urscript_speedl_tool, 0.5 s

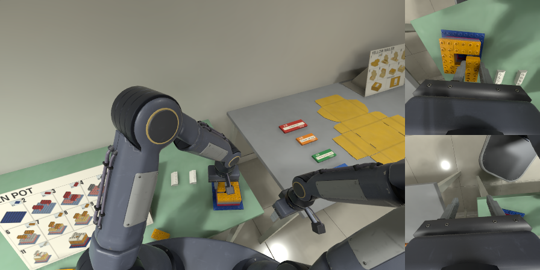R 291 664 211, 0 100 0, -93 -1 -36, 66. L 75 663 322, 0 100 0, -100 0 -3, 30. Base. Camera 759, 0 74 67, 100 0 0

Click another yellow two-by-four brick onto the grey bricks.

speedl(in_tool([0.000, 0.000, 0.000, 0.00, 0.00, 0.00]), a=5) # right
rq_move(101) # right
speedl(in_tool([-0.002, 0.002, 0.037, 0.00, 0.00, -0.02]), a=5) # left
rq_move(255) # left
set_base([0.000, 0.000, 0.000])
